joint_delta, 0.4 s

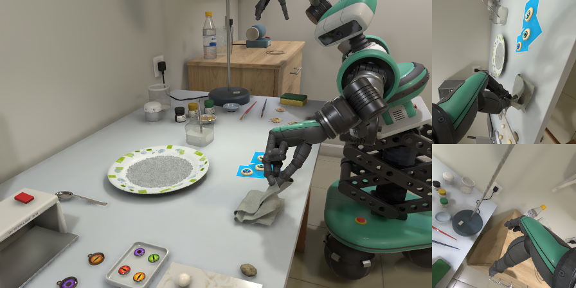R joints 159 11 -68 77 -93 112 -115, 521 28 323, 0 0 -100, 100 0 0, 96, tips 15 -12 123, 21 106 124, 4 106 125, -13 107 122, -28 104 102. L joints 40 72 80 51 48 -97 -104, 319 857 75, 26 57 -78, -92 38 -3, 0, tips 16 -39 125, 24 -49 125, 6 -45 125, -10 -43 56, -22 -42 51. Torso joints 16. Camera 210 1420 414, 35 -84 -42, -93 -37 -3

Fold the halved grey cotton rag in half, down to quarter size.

R500500500500500500500500 L516521484586472511664500t501482493i496510496m499507496r500500500l500500500
